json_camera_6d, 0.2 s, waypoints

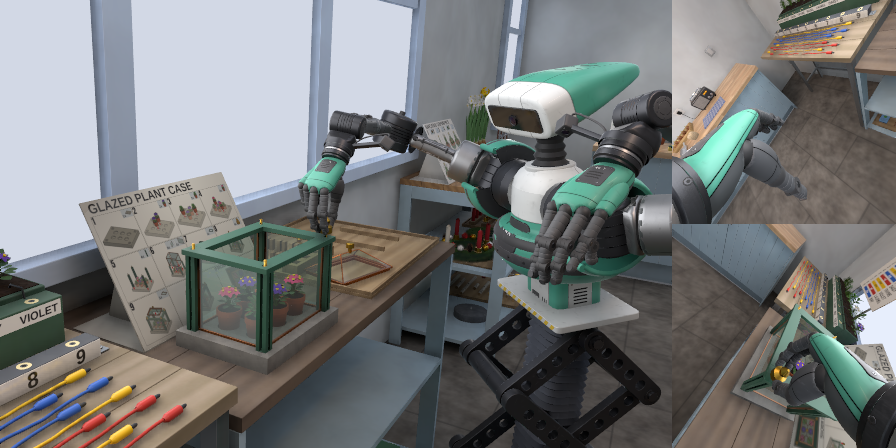R -22 3 1252, -5 96 27, -49 21 -85, 17, tips 15 30 124, 24 62 125, 7 61 125, -10 43 56, -22 41 51. L 303 52 807, -4 97 26, 81 -12 57, 96, tips 15 12 123, 21 -106 124, 4 -106 125, -13 -107 122, -28 -104 102. Base. Camera 550, 5 -96 -26
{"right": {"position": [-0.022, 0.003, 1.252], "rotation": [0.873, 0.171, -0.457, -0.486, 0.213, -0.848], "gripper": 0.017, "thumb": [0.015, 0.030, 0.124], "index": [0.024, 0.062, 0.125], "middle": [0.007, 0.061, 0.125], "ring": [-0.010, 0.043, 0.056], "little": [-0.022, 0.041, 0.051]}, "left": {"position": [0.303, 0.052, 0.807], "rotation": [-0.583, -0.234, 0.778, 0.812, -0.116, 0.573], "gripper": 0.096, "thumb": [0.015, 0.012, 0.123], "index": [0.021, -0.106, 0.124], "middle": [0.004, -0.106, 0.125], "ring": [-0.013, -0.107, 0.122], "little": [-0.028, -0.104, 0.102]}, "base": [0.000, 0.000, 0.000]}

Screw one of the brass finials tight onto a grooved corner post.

{"right": {"position": [-0.022, 0.008, 1.253], "rotation": [0.873, 0.171, -0.457, -0.486, 0.213, -0.848], "gripper": 0.002, "thumb": [0.018, 0.046, 0.119], "index": [0.022, 0.052, 0.121], "middle": [0.006, 0.054, 0.122], "ring": [-0.011, 0.043, 0.055], "little": [-0.021, 0.041, 0.051]}, "left": {"position": [0.303, 0.052, 0.806], "rotation": [-0.583, -0.234, 0.778, 0.812, -0.116, 0.573], "gripper": 0.096, "thumb": [0.015, 0.012, 0.123], "index": [0.021, -0.106, 0.124], "middle": [0.004, -0.106, 0.125], "ring": [-0.013, -0.107, 0.122], "little": [-0.028, -0.104, 0.102]}, "base": [0.000, 0.000, 0.000]}
